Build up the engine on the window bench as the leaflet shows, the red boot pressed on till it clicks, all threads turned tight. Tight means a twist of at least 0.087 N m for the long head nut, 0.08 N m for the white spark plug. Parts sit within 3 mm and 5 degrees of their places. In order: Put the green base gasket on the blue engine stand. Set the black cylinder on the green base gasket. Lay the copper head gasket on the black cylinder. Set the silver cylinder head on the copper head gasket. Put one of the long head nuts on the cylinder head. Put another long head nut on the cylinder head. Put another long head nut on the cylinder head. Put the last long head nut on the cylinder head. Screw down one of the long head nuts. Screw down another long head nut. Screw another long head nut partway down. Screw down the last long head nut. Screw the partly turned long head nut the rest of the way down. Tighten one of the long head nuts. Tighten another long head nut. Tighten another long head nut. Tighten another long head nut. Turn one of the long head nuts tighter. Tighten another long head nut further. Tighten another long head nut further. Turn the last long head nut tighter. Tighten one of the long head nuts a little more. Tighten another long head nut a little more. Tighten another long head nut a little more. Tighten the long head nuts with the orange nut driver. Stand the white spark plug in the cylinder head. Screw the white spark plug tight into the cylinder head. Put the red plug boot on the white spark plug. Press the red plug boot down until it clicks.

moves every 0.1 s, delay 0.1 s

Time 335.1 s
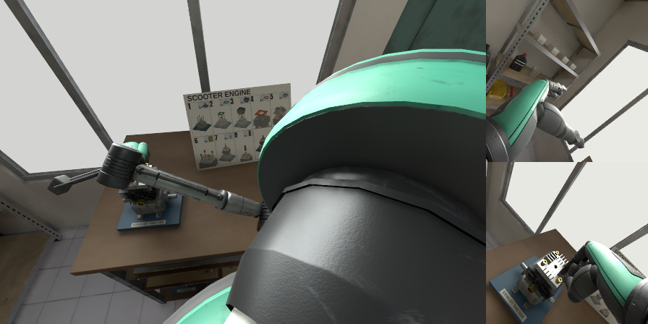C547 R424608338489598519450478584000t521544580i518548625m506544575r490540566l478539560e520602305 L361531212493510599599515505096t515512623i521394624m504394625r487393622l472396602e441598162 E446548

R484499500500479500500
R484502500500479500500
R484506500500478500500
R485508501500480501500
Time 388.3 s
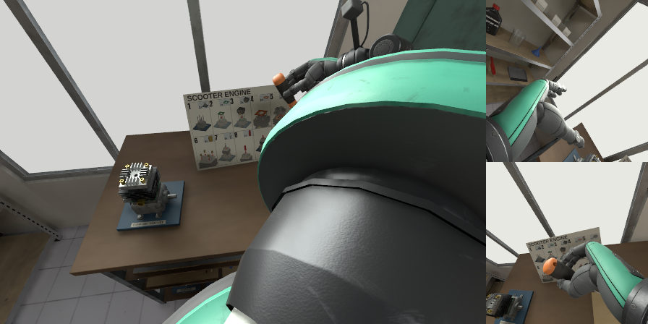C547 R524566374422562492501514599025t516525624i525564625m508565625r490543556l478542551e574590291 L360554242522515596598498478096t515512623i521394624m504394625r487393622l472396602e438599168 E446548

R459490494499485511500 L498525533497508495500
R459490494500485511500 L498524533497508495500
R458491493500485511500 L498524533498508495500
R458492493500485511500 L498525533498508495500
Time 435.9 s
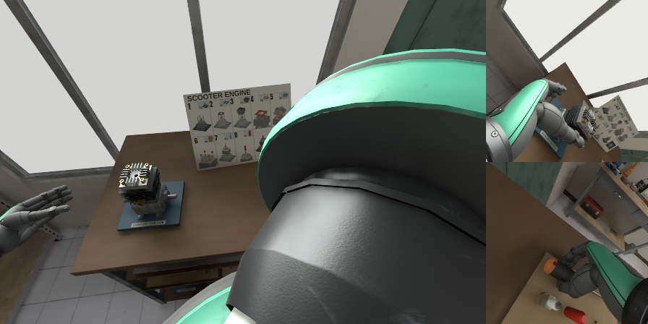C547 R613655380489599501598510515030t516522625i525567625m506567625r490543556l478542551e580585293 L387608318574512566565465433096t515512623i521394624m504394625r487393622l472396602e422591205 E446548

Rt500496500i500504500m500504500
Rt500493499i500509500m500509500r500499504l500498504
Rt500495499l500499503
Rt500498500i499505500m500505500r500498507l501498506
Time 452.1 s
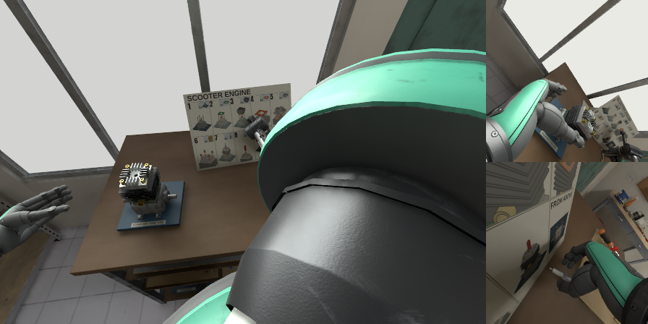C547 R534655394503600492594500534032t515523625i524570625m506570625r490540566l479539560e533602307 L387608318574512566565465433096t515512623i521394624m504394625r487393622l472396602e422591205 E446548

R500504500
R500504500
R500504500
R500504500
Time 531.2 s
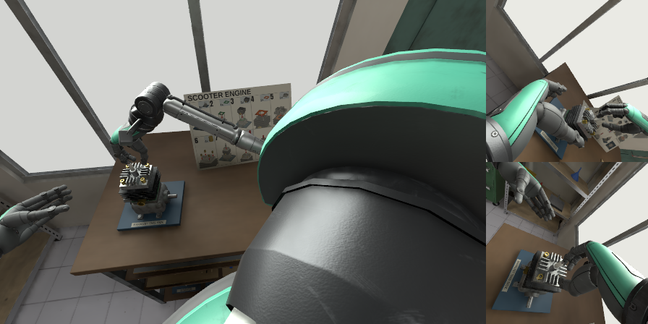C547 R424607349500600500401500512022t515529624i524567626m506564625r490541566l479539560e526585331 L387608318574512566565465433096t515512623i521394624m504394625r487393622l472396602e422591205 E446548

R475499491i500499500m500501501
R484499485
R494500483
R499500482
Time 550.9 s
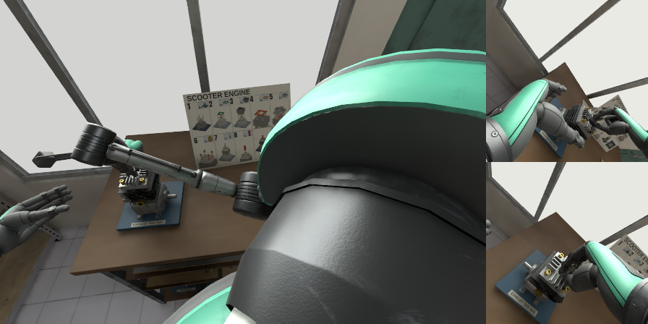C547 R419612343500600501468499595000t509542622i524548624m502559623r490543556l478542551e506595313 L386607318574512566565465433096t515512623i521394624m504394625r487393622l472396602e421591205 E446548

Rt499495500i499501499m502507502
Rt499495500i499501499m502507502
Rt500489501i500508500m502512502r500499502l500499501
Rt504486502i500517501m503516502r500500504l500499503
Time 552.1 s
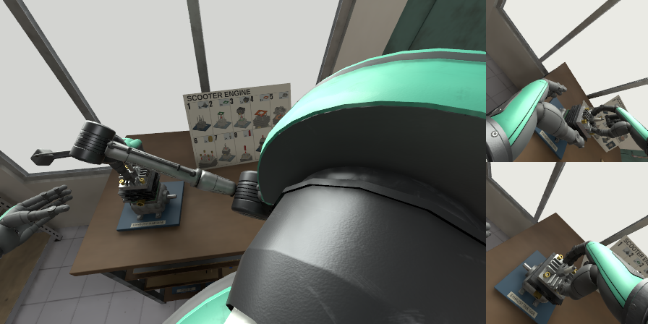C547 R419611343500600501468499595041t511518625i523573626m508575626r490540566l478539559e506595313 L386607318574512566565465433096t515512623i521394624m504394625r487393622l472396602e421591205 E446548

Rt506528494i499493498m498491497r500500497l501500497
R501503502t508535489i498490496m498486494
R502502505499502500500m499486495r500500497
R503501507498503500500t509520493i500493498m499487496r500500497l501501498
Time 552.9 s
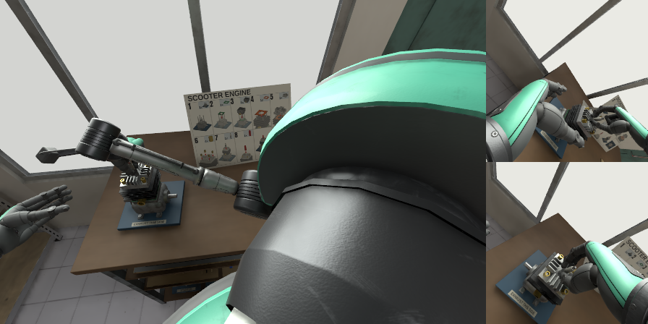C547 R419612344500600499463501593008t516539622i523561623m506564623r490540560l479540554e507595314 L387607318574512566565465433096t515512623i521394624m504394625r487393622l472396602e422591206 E446548

R501500506501482500500t498506498i500503501m500502501r500501497l500501498
R501500506501480501500t496503499i500504501m501505501l500501498
R501501505501479501500t499501500i500504501m500503501
R501501505501479500500t497490501i501503501m500501501r500499506l500498505
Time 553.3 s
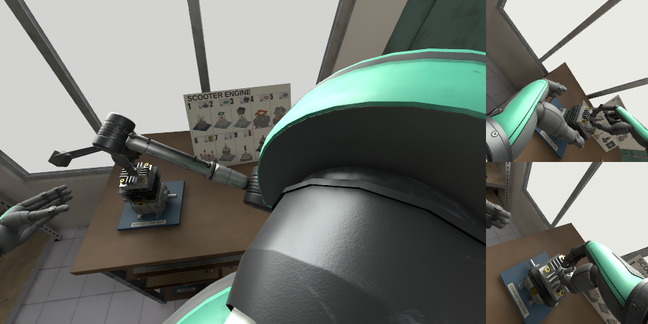C547 R419612344499600499439500579013t518536623i523564624m506566624r490541557l478541552e513595317 L387608318574512566565465433096t515512623i521394624m504394625r487393622l472396602e422591206 E446548

R502501505500481500500t496489501m500499501r500499507
R502501504500486500500t495490501
hold
Rt498496501r500500502l501500502
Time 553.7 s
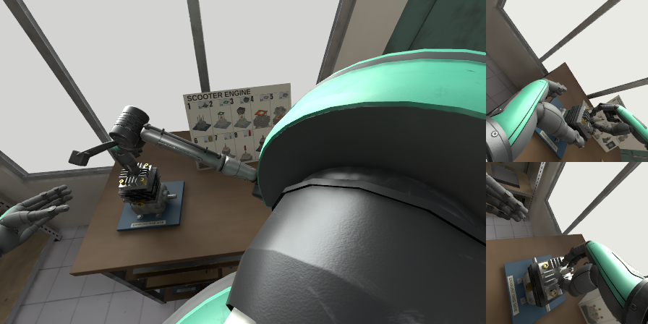C547 R420612345500600500422500563022t515528624i524566625m506565625r490540563l478539557e518593320 L387608318574512566565465433096t515512623i521394624m504394625r487393622l472396602e422591205 E446548

R500499499r500500502
hold
Rl500500501
Rl500500501
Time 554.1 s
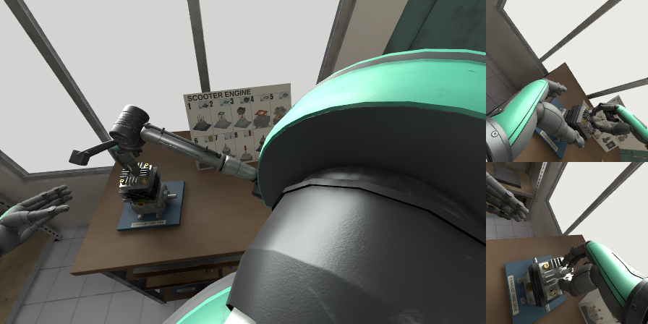C547 R420612345500600499422500563024t514526625i524566625m506566625r490540565l479539559e518593321 L387608318574512566565465433096t515512623i521394624m504394625r487393622l472396602e422591205 E446548

Rt500499500
hold
R500500498501497500500t501500500
R500499497501494500500
R500499498500493500500
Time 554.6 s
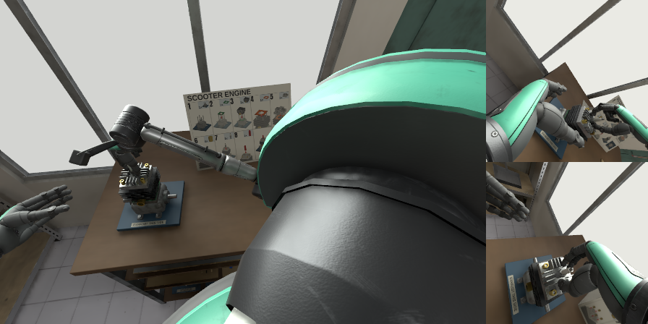C547 R420612345500600500421500561025t514526625i524566625m506566625r490540566l479539559e518593321 L387608318574512566565465433096t515512623i521394624m504394625r487393622l472396602e422591205 E446548

R500500499500494500500t501501500
R500500500500496500500t500502500
hold
Rt500502500
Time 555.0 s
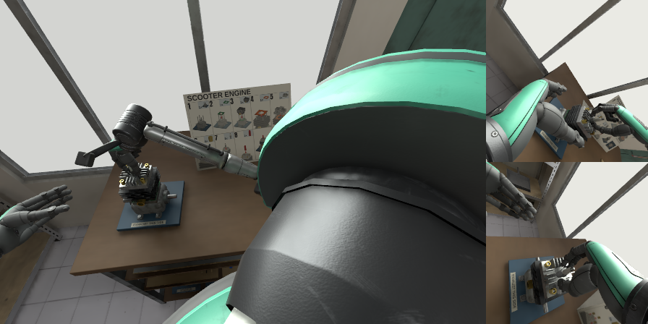C547 R420612344500600500416500554024t515526625i524566625m506566625r490540566l479539559e519593322 L387608318574512566565465433096t515512623i521394624m504394625r487393622l472396602e422591205 E446548

hold
Rt500503499m500499500
Rt500506500i500496500m500495500
R500500500501500500500
Rm500495500
Rt500505500i500496500m500495500
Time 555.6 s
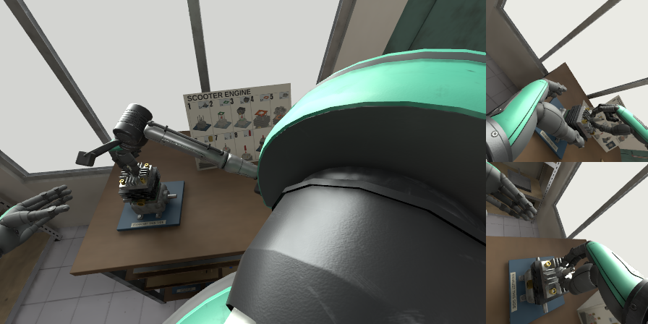C547 R420612344500600500416500554015t515532625i524563625m506562625r490540566l479539559e519593322 L387608318574512566565465433096t515512623i521394624m504394625r487393622l472396602e422591205 E446548

Rt500500499i500496500m500495500
Rm500499500
Rt501506499i499499500m500498499
Rt502521494i498493498m499492496r500501498l500500498
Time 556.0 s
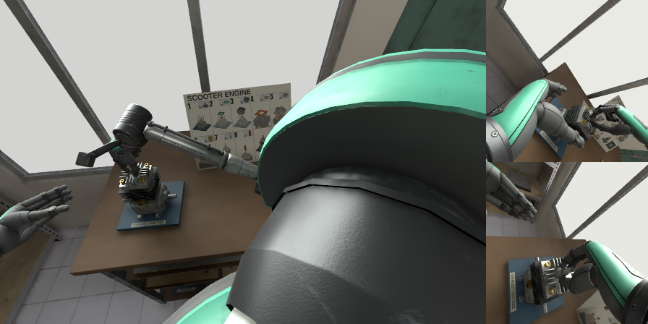C547 R420612344500600501416500554012t515532624i524560625m506559626r490540566l479539559e519593322 L387608318574512566565465433096t515512623i521394624m504394625r487393622l472396602e422591205 E446548

Rt504532487i498487495m499486493r500500497l501500497
Rt503529488i498488495m499488494
Ri498487495m500488494r500500497l501501497
Rt503524489i497488495m500489494r500500497
Rt504528487i497487494m500488493l500500498
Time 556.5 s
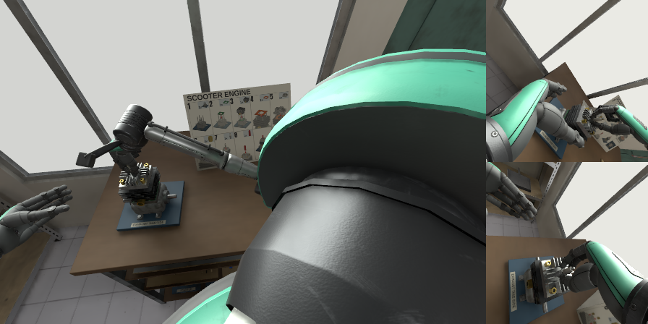C547 R420612344500600501416500554007t515536624i524560625m506557625r490540562l479539556e519593322 L386608318574512566565465433096t515512623i521394624m504394625r487393622l472396602e421591205 E446548

Rt504531485i497485494m499486493r500500497l500500498
Rt504534483i497483493m499485492l500500498
Rr500501497l500501498
Rl500501498
R498499498499502501500
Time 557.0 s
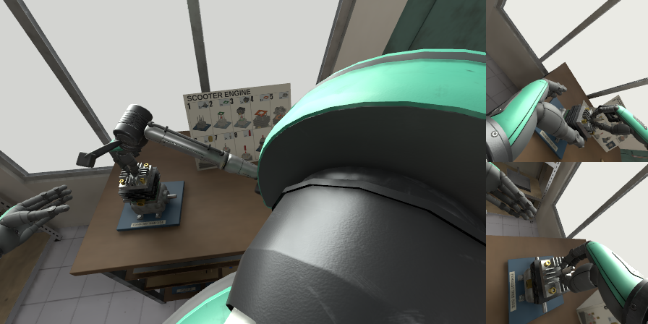C547 R420612344500600501416500554007t516536624i524560625m507557625r491540558l479540553e519593322 L386608318574512566565465433096t515512623i521394624m504394625r487393622l472396602e421591205 E446548

R497498498499504501500r499501499l500501499
R497498498499506501500
R497498498499506500500
R497498498499506500500r500501499
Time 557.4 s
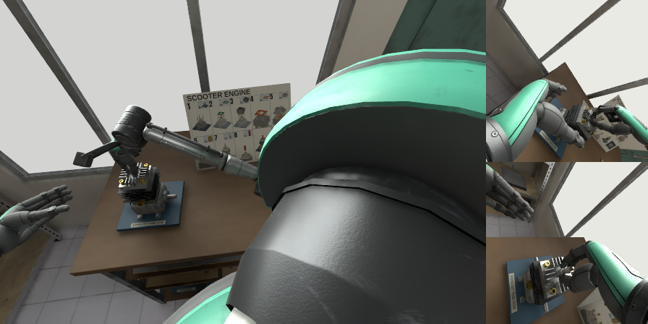C547 R420612344500600500419500559007t515536624i524559625m508557625r490541557l478541551e518593321 L386608318574512566565465433096t515512623i521394624m504394625r487393622l472396602e421591205 E446548

R497498498500506501500
R498498498500507501500
R498498498499507500500
R497498498499506500500
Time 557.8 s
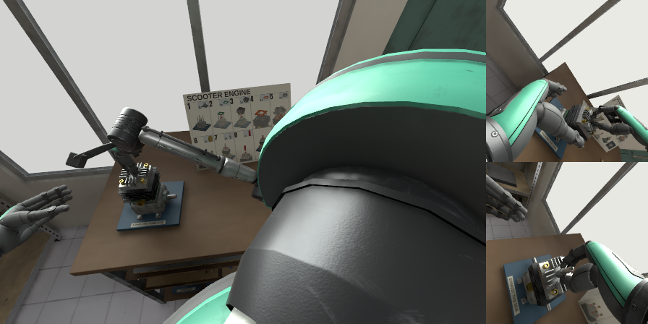C547 R420612344500600500425499567007t514536624i524559625m508558625r490542556l478541551e517594319 L386608318574512566565465433096t515512623i521394624m504394625r487393622l472396602e421591205 E446548

R498499498500506501500
R498499498500507501500
R498499498499507500500t508534483i497485494m497483491r500501500
R498499498499507500500
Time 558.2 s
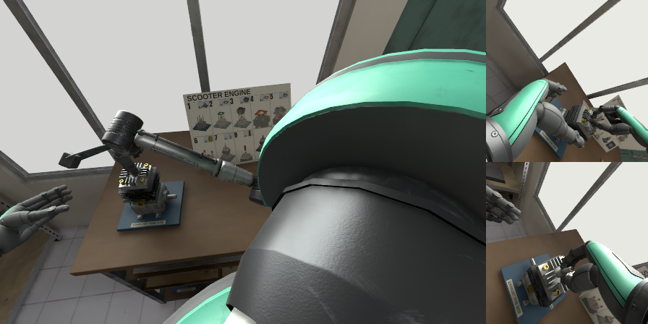C547 R420612344499600501432499574007t513536624i524558625m508558625r490542556l478541551e515595318 L386608318574512566565465433096t515512623i521394624m504394625r487393622l472396602e421591205 E446548

R498499499499506500500
R499499500500506500500
R499499500500507500500
R499499499500507500500t511534483
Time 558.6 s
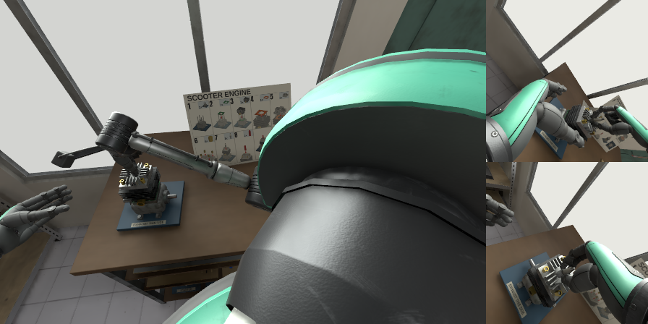C547 R419612344500600500440500580006t511537624i524558625m505557625r490543556l478541551e514595317 L387608318574512566565465433096t515512623i521394624m504394625r487393622l472396602e421591205 E446548

R499499499500507500500
R499499500499507500500
R499499500499507500500t513534483
R499499499500507500500
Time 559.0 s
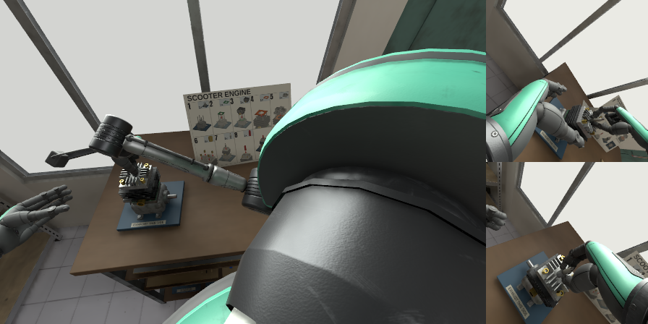C547 R419612344500600500448500585005t510537624i524557624m505558625r490543556l478541551e511595315 L387608318574512566565465433096t515512623i521394624m504394625r487393622l472396602e421591205 E446548

R499499499500507500500
R499499500500507500500t515534483
R499499499500507500500
R499499499500505500500
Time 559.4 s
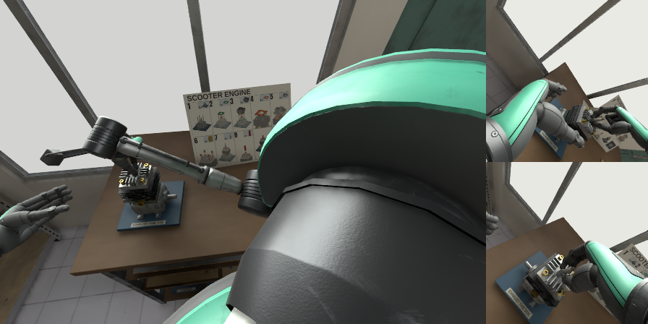C547 R419612344500600500457500590005t510537623i524557624m505558625r490543556l478541551e509595314 L387608318574512566565465433096t515512623i521394624m504394625r487393622l472396602e421591205 E446548

hold
Rt516533483i496485493m500482490
hold
R499500500500500500500t517533483m501487493
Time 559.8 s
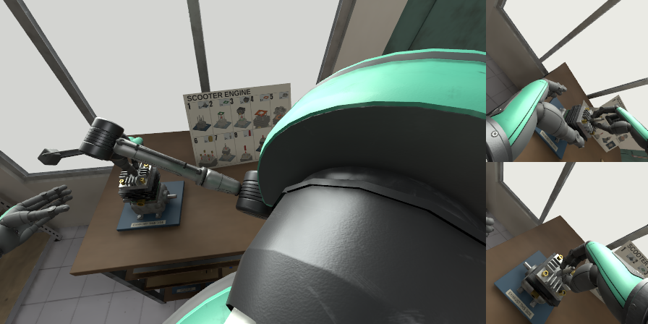C547 R419612344500600500460500592003t510538623i524558625m504555624r490543556l478541551e508595313 L386608318574512566565465433096t515512623i521394624m504394625r487393622l472396602e421591205 E446548

R499500501i496481491m503496498
hold
hold
hold
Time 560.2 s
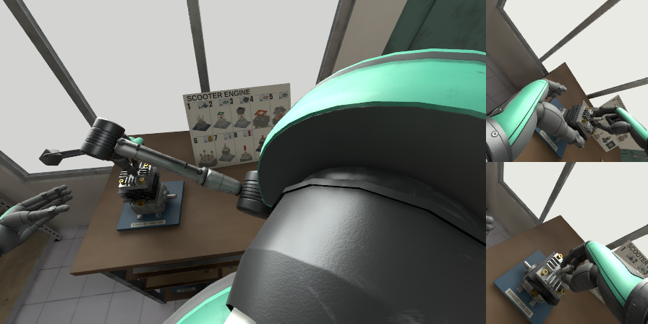C547 R420612344500600500460500592001t512539623i524561625m505550622r490543556l478541551e508595314 L386607318574512566565465433096t515512623i521394624m504394625r487393622l472396602e421591205 E446548

hold
Rt509519493i497488496m500498499
Rt501502500i500499500m500499500
Rt500499500i500501500m500501500
Rt500499500i500502500m500502500
Rt501499499m500503500
Rt501499500i500502500m500504501
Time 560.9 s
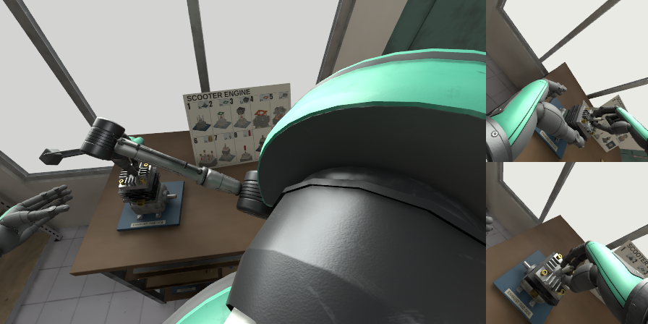C547 R420612344500600500460500592005t511536624i525562625m506550621r490543556l478541551e508595314 L386608318574512566565465433096t515512623i521394624m504394625r487393622l472396602e421591205 E446548

Rt502491500i500508500m501514503r500498502l500499502
Rt504490500m501518504r500499504l500499503
Rt504490500i499504500m501520504r500497505
Rt502496500m501513502r500499506l501499505
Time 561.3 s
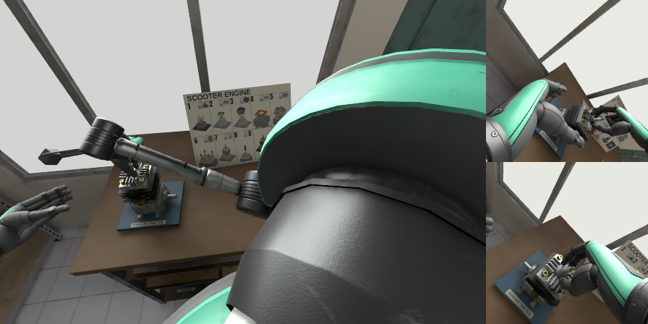C547 R419612344500600500460500592024t513528624i524570625m506564624r490541559l478540553e508595314 L386608318574512566565465433096t515512623i521394624m504394625r487393622l472396602e421591205 E446548

R500499500t502499501m500502501
R500498500t500502500i500499500m500499500r500500505l501499505
R500497500500501500500t501515497i499493498m499492498r500500501l500500501
R500497500t502527491i499487496m499487495r500501498l500500498
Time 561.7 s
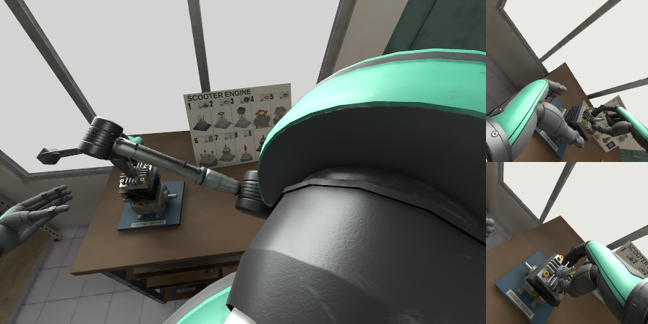C547 R419611344500600500460500592028t515526624i524569625m506570625r490540565l479539559e508595314 L387608318574512566565465433096t515512623i521394624m504394625r487393622l472396602e422591205 E446548

R500496500t500498500i500499500m500499500r500500501l500500501
R500496501t499490503m500503502
R500497502t499485504r500500502l500500502
R500499501t499493502
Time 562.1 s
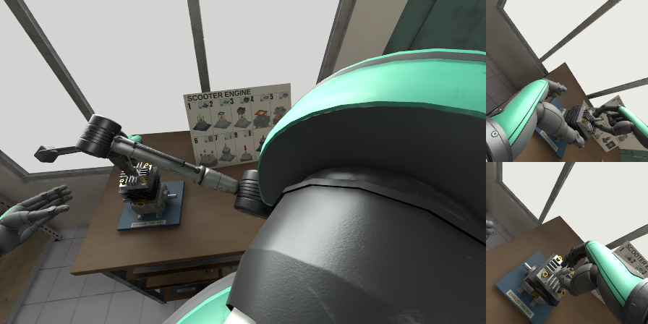C547 R419610344500600500461500592021t515530624i523565625m506566625r490540566l479539559e508595314 L387608318574512566565465433096t515512623i521394624m504394625r487393622l472396602e422591205 E446548

Rt500499500
hold
hold
R500487499t500496500i500505500m500505500
R502473500t500495500i500506500
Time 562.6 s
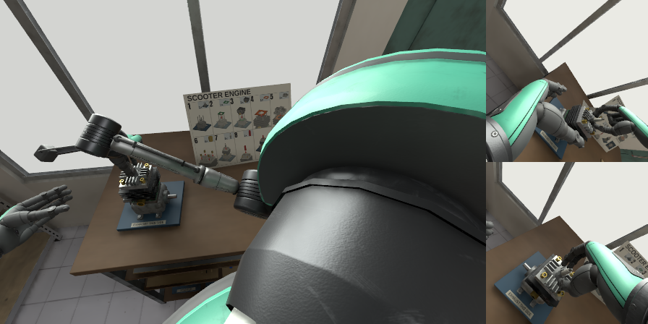C547 R419610344500600500461500592025t515527624i523566625m506567625r490541566l479539559e507595314 L387608318574512566565465433096t515512623i521394624m504394625r487393622l472396602e422591205 E446548

R508465504500499501500
R517467510500498502500
R533480518502497503500
R546495524503496504500
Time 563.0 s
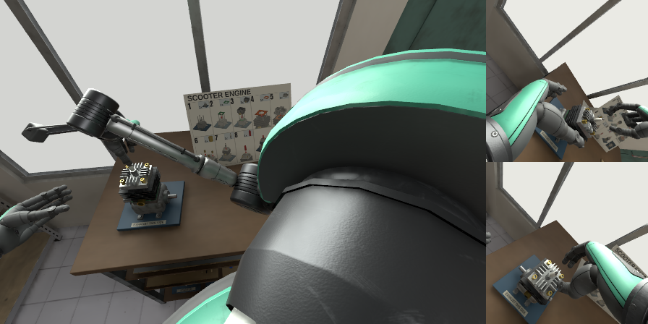C547 R423597346498600500460499592035t515522624i524572625m506572625r490541566l479539559e507593317 L387608318574512566565465433096t515512623i521394624m504394625r487393622l472396602e422591205 E446548

R551502527503495505500
R551503527502495505500
R551503526503495504500e559500498
R551503524503495504500
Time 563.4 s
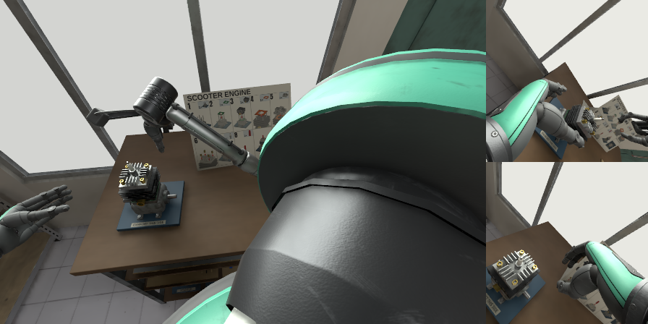C547 R443596357491600503454493588035t515522624i524572625m506572625r490541566l479539559e529596318 L386608318574512566565465433096t515512623i521394624m504394625r487393622l472396602e421591205 E446548

R552503522503495504500
R554504520503496504500
R555505517501501503500
R556507514499506501500
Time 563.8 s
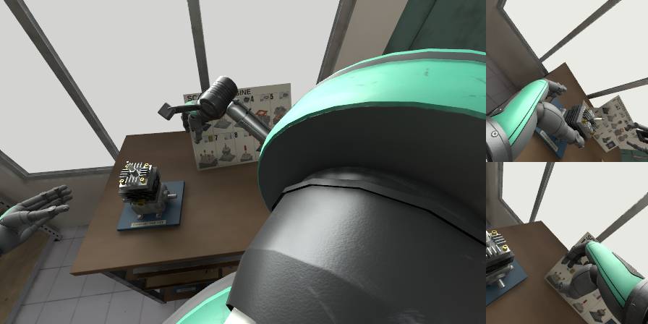C547 R465598367484598506448486584035t515522624i524572625m506572625r490541566l479539559e553595312 L387608318574512566565465433096t515512623i521394624m504394625r487393622l472396602e422591205 E446548

R555508511498509501500
R555508508498509501500
R556508506498508500500
R556508505497508500500
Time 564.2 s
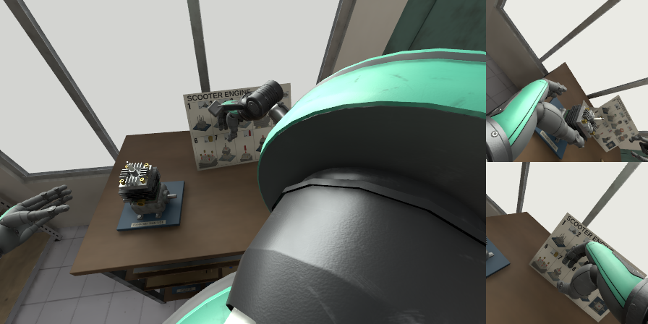C547 R488601372481598506457486589035t515522624i524572625m506572625r490541566l479539559e566595298 L387608318574512566565465433096t515512623i521394624m504394625r487393622l472396602e422591205 E446548

R556509505497509501500
R556509505498509501500
R556509505498508500500
R556508504498508500500
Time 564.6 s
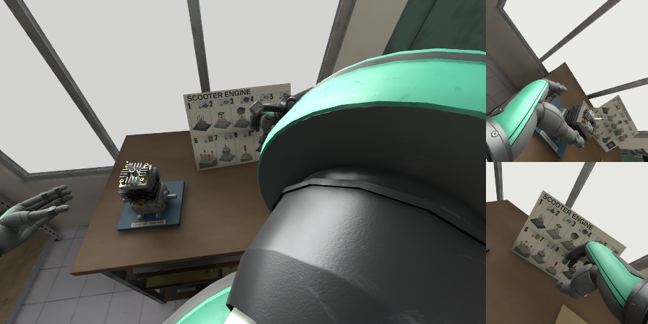C547 R512604375480598505469489594035t515522624i524572625m506572625r490541566l479539559e572593284 L387608318574512566565465433096t515512623i521394624m504394625r487393622l472396602e421591205 E446548

R556509503498508501500
R555511501497508501500
R555512499497508501500
R555512498498507501500
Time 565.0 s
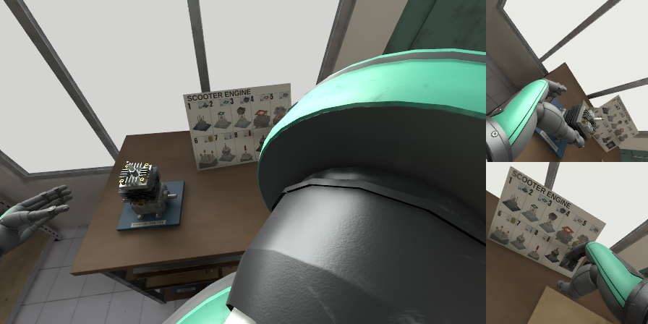C547 R537608376479598503480492598035t515522624i524572625m506572625r490541566l479539559e575591275 L387608318574512566565465433096t515512623i521394624m504394625r487393622l472396602e422591205 E446548

R555514496498506501500
R554515494498506501500
R553516492498505501500
R553517491498505501500
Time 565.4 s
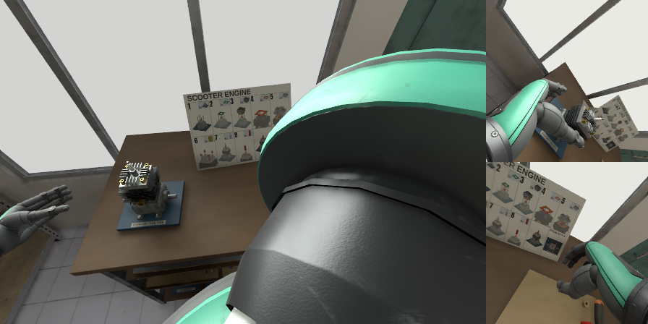C547 R560614375477597502490495599035t515522624i524572625m506572625r490541566l479539559e577589268 L387608318574512566565465433096t515512623i521394624m504394625r487393622l472396602e422591205 E446548

R553517490498505501500
R552518490498505501500
R552519490498506501500
R549520490498505501500
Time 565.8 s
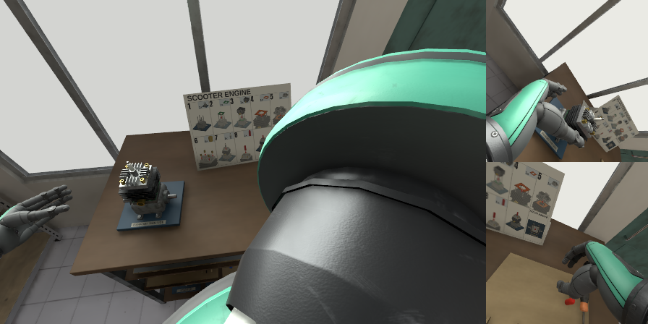C547 R583622371475597501497498600035t515522624i524572625m506572625r490541566l479539559e578586265 L387608318574512566565465433096t515512623i521394624m504394625r487393622l472396602e422591205 E446548

R535528493499504500500
R520535496499502500500
R508531498
R502522500
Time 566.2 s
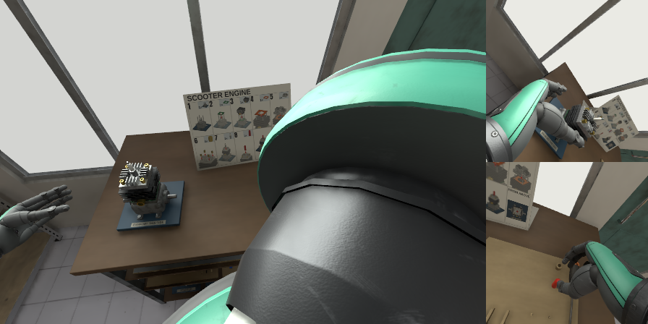C547 R599634368473596501503500600035t515522624i524572625m506572625r490541566l479539559e579586267 L386608318574512566565465433096t515512623i521394624m504394625r487393622l472396602e421591205 E446548

R499512500
hold
hold
hold
